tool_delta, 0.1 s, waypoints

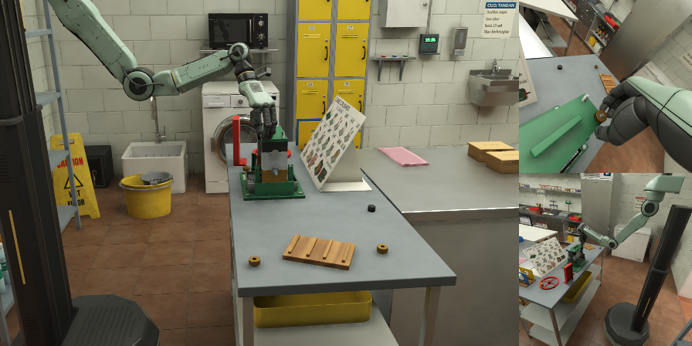R 11 378 1465, 1 100 0, 45 0 -89, 31, tips 20 31 149, 30 84 150, 8 79 149, -13 49 79. Base. Camera 1460, 0 33 94, 100 0 0

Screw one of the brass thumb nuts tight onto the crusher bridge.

R508504501500499500499t500500500i500494499m500503501r500500500 B500500500
